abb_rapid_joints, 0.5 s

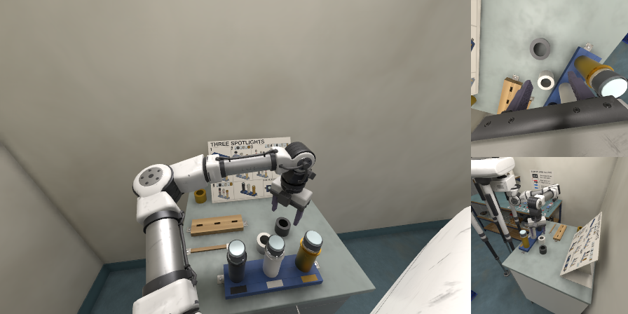R joints -2 101 79 114 -105 -96 -40, 478 -365 1049, -1 0 -100, -96 -27 1, 71. Torso joints 671. Base. Camera 249 -44 1486, 75 -42 -51, -49 -87 0
MoveAbsJ [-1.6,101.1,78.6,113.6,-105.2,-95.8,-39.8], vmax, fine, tool0;
g_MoveTo 70.7;
Set_torso [670.7];
Set_base [0.0,0.0,0.0];

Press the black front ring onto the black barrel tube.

MoveAbsJ [3.1,96.2,87.5,106.8,-96.6,-90.5,-35.9], vmax, fine, tool0;
Set_torso [671.8];
